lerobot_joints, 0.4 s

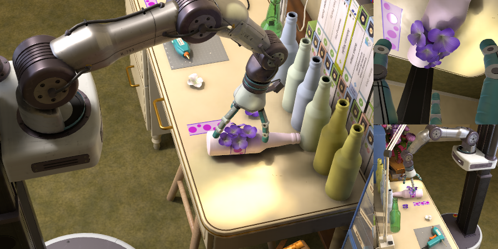R joints -7 73 65 55 106, 470 55 106, -23 -3 -97, -14 -99 7, 119, tips 0 -69 123, 60 34 123, -60 34 123. Torso joints 728. Camera 111 -858 1216, 16 64 -75, 97 -24 1
{"j1.pos": -7.4, "j2.pos": 73.2, "j3.pos": 65.1, "j4.pos": 55.1, "j5.pos": 105.8, "grip.pos": 100, "thumb_x.pos": 0.0, "thumb_y.pos": -68.9, "thumb_z.pos": 123.3, "index_x.pos": 59.6, "index_y.pos": 34.4, "index_z.pos": 123.3, "middle_x.pos": -59.6, "middle_y.pos": 34.4, "middle_z.pos": 123.3, "t1.pos": 728.5}

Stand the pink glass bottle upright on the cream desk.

{"j1.pos": -7.4, "j2.pos": 81.6, "j3.pos": 58.0, "j4.pos": 54.4, "j5.pos": 105.4, "grip.pos": 100, "thumb_x.pos": 0.0, "thumb_y.pos": -68.1, "thumb_z.pos": 123.5, "index_x.pos": 59.8, "index_y.pos": 34.5, "index_z.pos": 123.2, "middle_x.pos": -60.0, "middle_y.pos": 34.7, "middle_z.pos": 122.6, "t1.pos": 728.4}
